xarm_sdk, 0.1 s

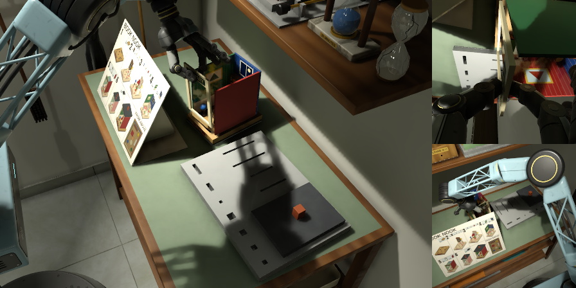R 728 257 233, 22 -47 -86, 96 27 11, 0, tips 0 -13 175, 30 99 175, 0 10 177, -30 104 173. Base. Camera 374 -700 973, 28 64 -71, 92 -40 0
arm.set_servo_cartesian([727.7, 256.6, 232.6, 173.0, 30.4, 102.0])
arm.set_gripper_position(0)
arm.move_thumb(0.0, -12.8, 174.9)
arm.move_index(30.3, 99.5, 174.9)
arm.move_middle(0.0, 10.0, 177.3)
arm.move_ring(-30.3, 103.6, 172.9)
base.move(0.0, 0.0, 0.0)

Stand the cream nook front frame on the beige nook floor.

arm.set_servo_cartesian([736.0, 255.8, 226.5, 173.4, 30.9, 102.2])
arm.set_gripper_position(2)
arm.move_thumb(0.0, 4.6, 166.7)
arm.move_index(30.3, 99.3, 175.0)
arm.move_middle(0.0, -17.8, 162.1)
arm.move_ring(-30.3, 104.4, 172.4)
base.move(0.1, 0.0, 0.0)
